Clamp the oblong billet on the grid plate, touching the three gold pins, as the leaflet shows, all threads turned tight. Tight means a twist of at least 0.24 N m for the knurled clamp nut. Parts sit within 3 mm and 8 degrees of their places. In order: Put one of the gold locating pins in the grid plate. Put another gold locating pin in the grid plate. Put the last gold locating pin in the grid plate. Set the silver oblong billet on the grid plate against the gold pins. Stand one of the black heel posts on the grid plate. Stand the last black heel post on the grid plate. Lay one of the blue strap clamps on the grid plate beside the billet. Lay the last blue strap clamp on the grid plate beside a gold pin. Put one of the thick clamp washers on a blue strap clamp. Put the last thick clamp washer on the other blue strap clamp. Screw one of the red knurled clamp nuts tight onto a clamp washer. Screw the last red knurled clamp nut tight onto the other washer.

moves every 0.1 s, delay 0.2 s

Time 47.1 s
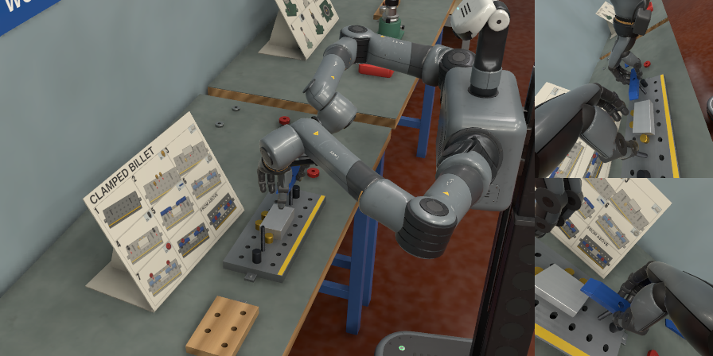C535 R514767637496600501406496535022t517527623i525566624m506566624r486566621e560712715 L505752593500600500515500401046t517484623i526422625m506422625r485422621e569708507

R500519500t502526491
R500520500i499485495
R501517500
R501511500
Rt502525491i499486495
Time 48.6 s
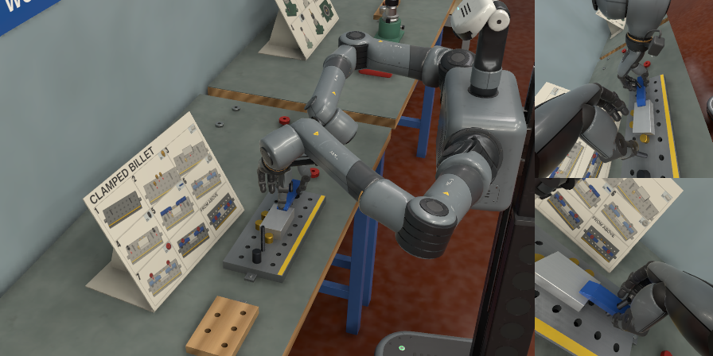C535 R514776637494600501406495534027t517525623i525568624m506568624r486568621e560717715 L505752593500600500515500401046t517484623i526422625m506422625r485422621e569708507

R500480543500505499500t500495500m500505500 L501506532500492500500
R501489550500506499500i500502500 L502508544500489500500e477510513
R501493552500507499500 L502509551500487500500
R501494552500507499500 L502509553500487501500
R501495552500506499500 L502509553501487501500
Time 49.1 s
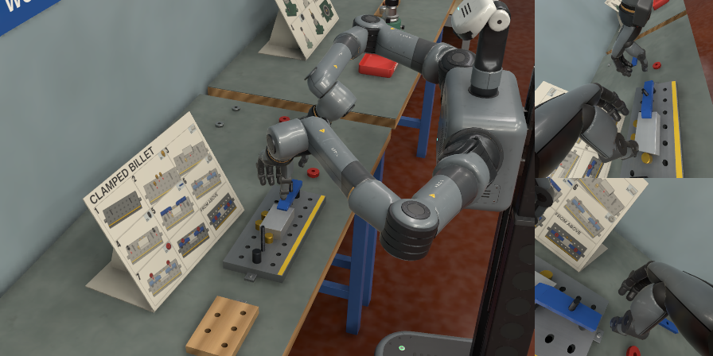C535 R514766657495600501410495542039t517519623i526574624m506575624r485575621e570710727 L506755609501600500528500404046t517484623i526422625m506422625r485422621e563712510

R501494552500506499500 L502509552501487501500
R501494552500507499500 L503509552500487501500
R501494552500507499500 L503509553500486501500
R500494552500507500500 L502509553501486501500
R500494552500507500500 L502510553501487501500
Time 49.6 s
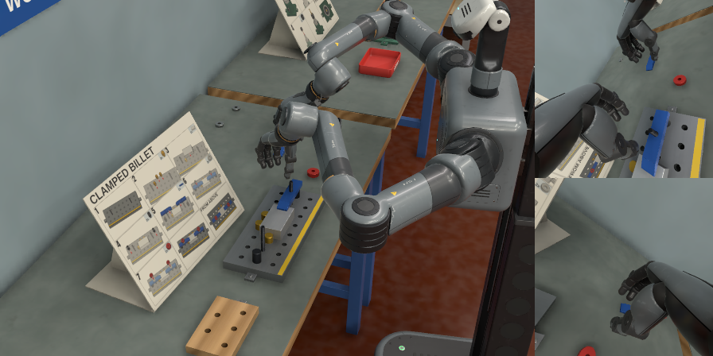C535 R516762686497600501416497553040t517518623i526574624m506575624r485575621e590706742 L508761637501600499551499414046t517484623i526422625m506422625r485422621e545722527

R501494552500506499500 L502510552501487501500
R501494551500506499500 L502509552501487500500
R501494552500507500500 L502509553500486500500e488503557
R500494552500507500500 L502510552500486501500
R501495552500507499500 L502510552500487501500
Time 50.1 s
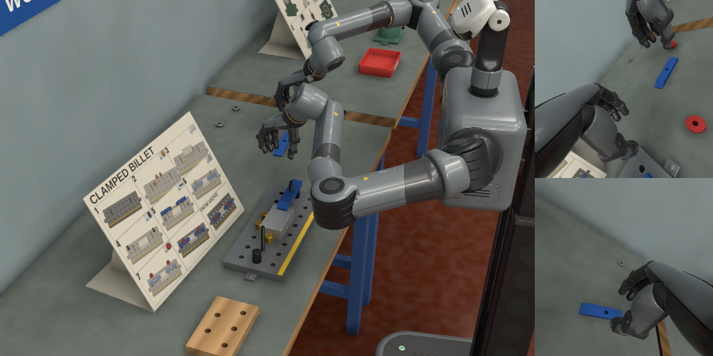C535 R516759715498600501423498563040t517518623i526574624m506575624r485575621e609701748 L509766666501600500570499429046t517484623i526422625m506422625r485422621e533729555

R501495551500507499500 L502510552501487501500
R501494552500507500500 L502510552501487501500
R501494552500506500500 L502510552500487500500
R501494552500506499500 L503511552500486500500e520495562
R501494551500507499500 L503513552501487501500e526493561
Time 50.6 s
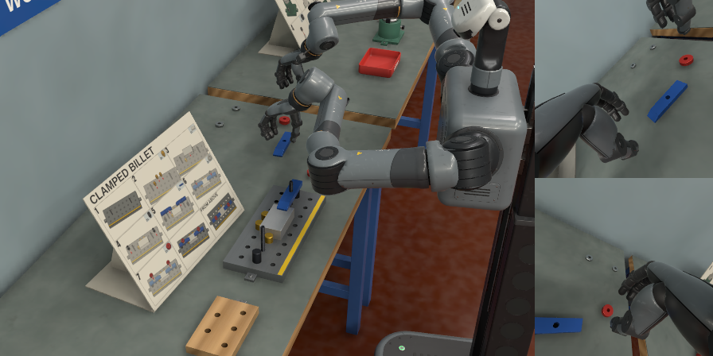C535 R517756743499600501432499573040t517518623i526574624m506575624r485575621e620698749 L511771694501600500586499449046t517484623i526422625m506422625r485422621e534730587

R501494550500507500500 L502519547501489501500e530489556
R501494547500506500500 L502525538500490500500e533485549
R500496535500504500500 L500523522501494501500e523492531
R500497521500503500500 L499517507e509503511
R500498509 L498510499e502508501
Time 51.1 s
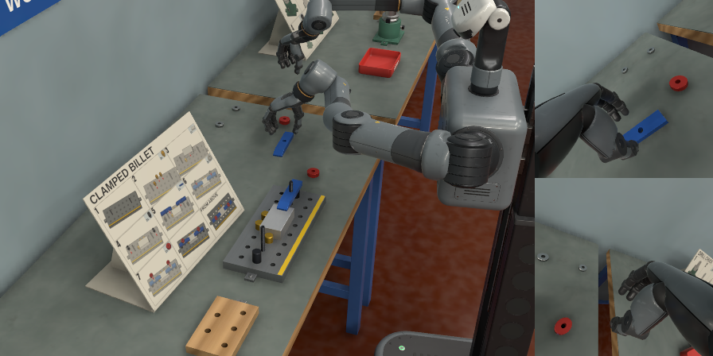C535 R519753770500600500440500580040t517518623i526574624m506575624r485575621e622698749 L513781719501600499595498468046t517484623i526422625m506422625r485422621e549725619

Le500505500
R500499499 L500500499500499500500
hold
L501500501500500500500
R499500499 L499500499
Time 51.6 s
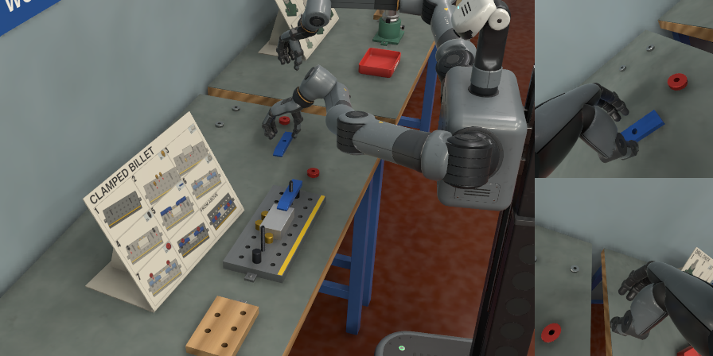C535 R518753774500600500442500581040t517518623i526574624m506575624r485575621e622698749 L512785719500600500595500469046t517484623i526422625m506422625r485422621e552727621

R497500497 L498500497 B500500497
R496499496500499500500 L497499496500499500500 B500500493
R495499495 L497499496 B500500488
R494500495500499501500 L496500495500499500500 B500500484
R491500493500498501500 L494500492500498500500 B500500482
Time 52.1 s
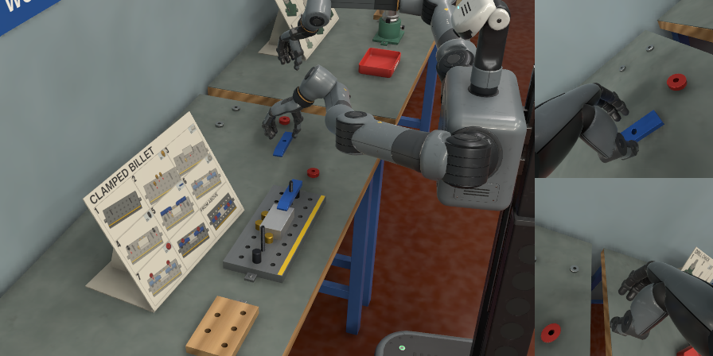C535 R519752774501600500442500582040t517518623i526574624m506575624r485575621e622699749 L512785720500600500595500468046t517484623i526422625m506422625r485422621e551727621

R487500490500497500500 L492500489500497500500 B500500480
R484500487500497500500 L490500487500497500500 B500500480
R483500486500497500500 L489500486500497500500 B500500481
R482499486500497500500 L488499485500497500500 B500500484
R483499486500497500500 L489499486500497500500 B500500487
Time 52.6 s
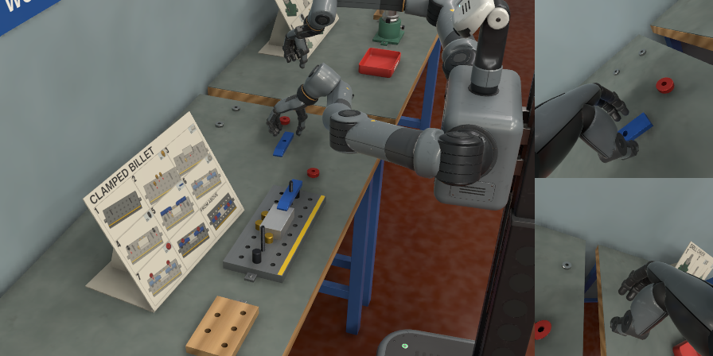C535 R523753778500600500444500583040t517518623i526574624m506575624r485575621e626700750 L515785723500600500594500466046t517484623i526422625m506422625r485422621e548727623

R484500487500497500500 L490500487500497500500 B500500490
R487500490500497500500 L491500489500497500500
R489500492 L492500491
R491499493500498500500 L495500493500499500500e495497495
R494499494 L496500494500499500500
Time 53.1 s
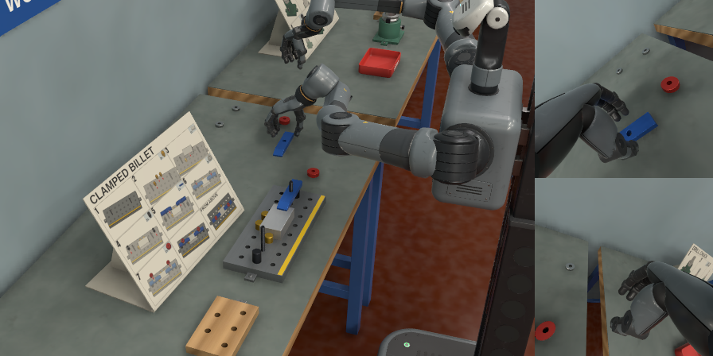C535 R521753776500600500443500582040t517518623i526574624m506575624r485575621e625703750 L513785721500600500595500467046t517484623i526422625m506422625r485422621e543728622

R497500497 L498499496500499500500
L500500499
hold
hold
hold
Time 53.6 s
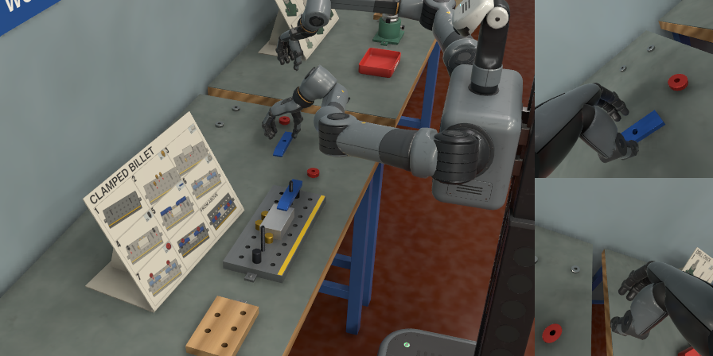C535 R518753774500600500442500581040t517518623i526574624m506575624r485575621e622703750 L512785719500600500595500469046t517484623i526422625m506422625r485422621e541727619

L500508499t500497501i500503500m500503500r500502500
L500515499t500491501i499508500m500508500r501508500
L501516500499500499500t500488500i499512500m500512500r501512500
L501514500t500492500i499509500m500508500r501508500
L500508500t500491498i500505499m500503499r501506500
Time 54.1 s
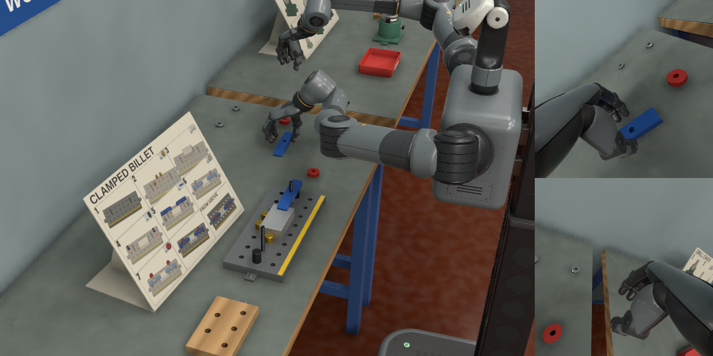C535 R518753774500600500442500581040t517518623i526574624m506575624r485575621e622703750 L512789719500600500595500469036t517480624i526427625m506427625r485427621e541729620

Lt502479494i499511497m500505498r500504500
Lt503467487i499517494m500509497r500504499
Lt504466486i498519494m500510497r500506498
L500492500t504466486i498520493m500511497
L500481499m500511496
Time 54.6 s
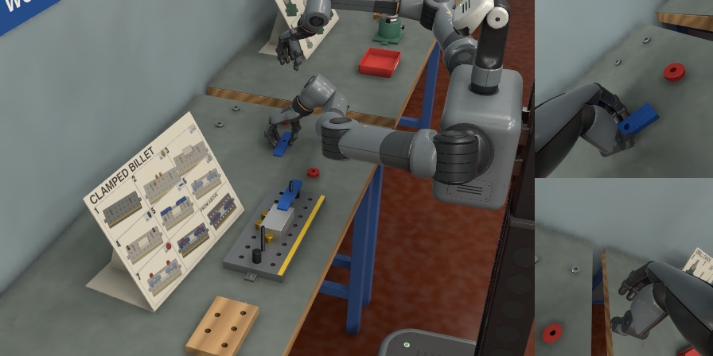C535 R518753774500600500442500581040t517518623i526574624m506575624r485575621e622703750 L512792719501600499595499469022t517472623i525433624m506433624r486433621e542730620

L500464499
L501450499t504469488i499519494m500510497r500505499e493475496
L501443500501500501500t503471489i499517494m500509497r500504499e494473497
L501446500t503473490i499516495m500508497e496474499
L501459500t503475491i499514495m500507497
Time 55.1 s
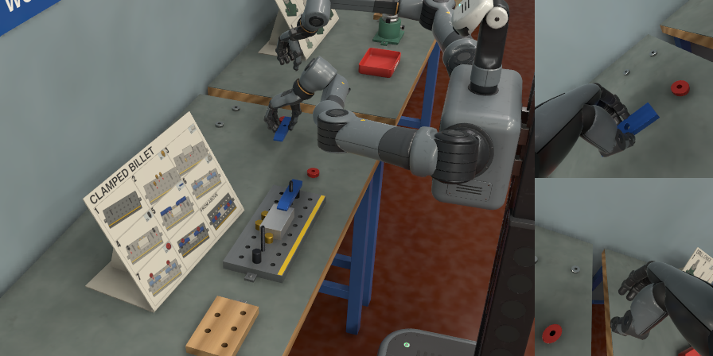C535 R518753774500600500442501581040t517518623i526574624m506575624r485575621e622703750 L512775719501600500595499469022t517472623i525434624m506433624r486433621e540724619

L500473500t502477492i499513496
L500487499t502478493m500506498
L500495499
Lt502477492
hold
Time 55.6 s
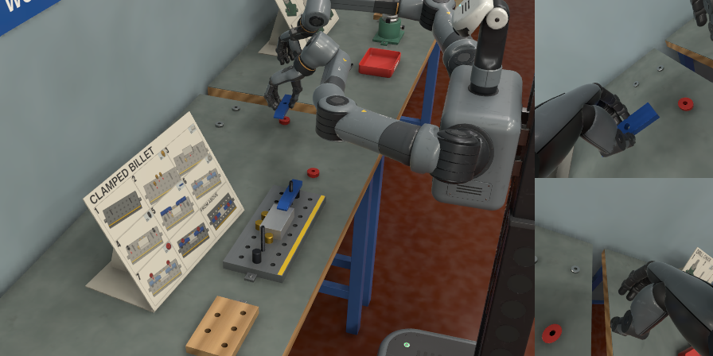C535 R518753774500600500442501581040t517518623i526574624m506575624r485575621e622703750 L512760719500600500595500469023t517472623i525433624m506433624r486433621e539715619

B500500501
Lt503475491i499514495m500507497 B500500510
B500500527
R499499498 L499499498 B500500547
R497499496 L497499496t503473490i499516495m500508497r500504499 B500500559
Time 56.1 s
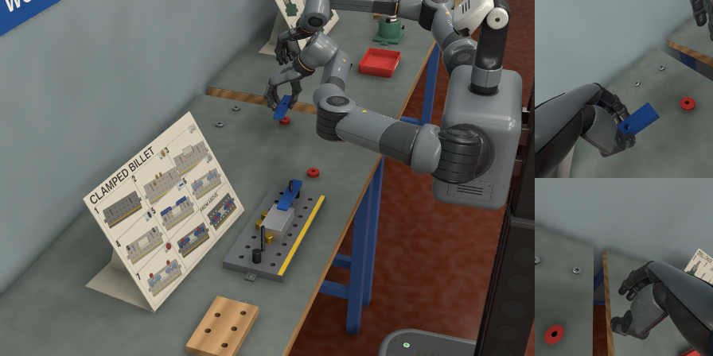C535 R516753772500600499440500580040t516518623i526574624m506575624r485575621e621703750 L511760717500600500596500470022t517472623i525433624m506433624r486433621e539715618

Lt503471489i499517495 B500500562
Lr500505499 B500500557
B500500545
B500500528
L502498502t502473490i499516495
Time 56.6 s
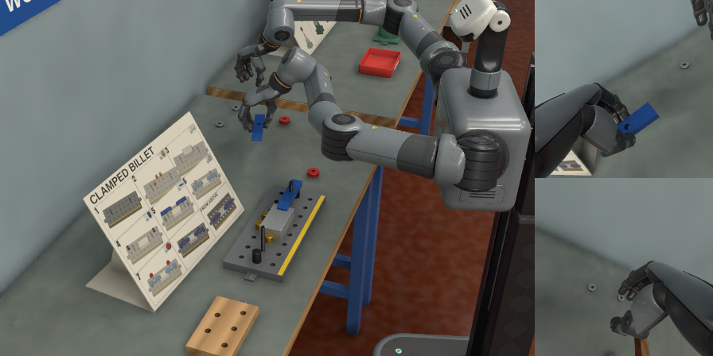C535 R485753742501600500425501566040t517518623i526574624m506575624r485575621e595704745 L492760687500600500600500491022t517472623i525433624m506433624r486434621e541716598

R502500503 L502498503
Lt502474491i499515495m500507498
hold
hold
R500499498 Lt502476492i499514496
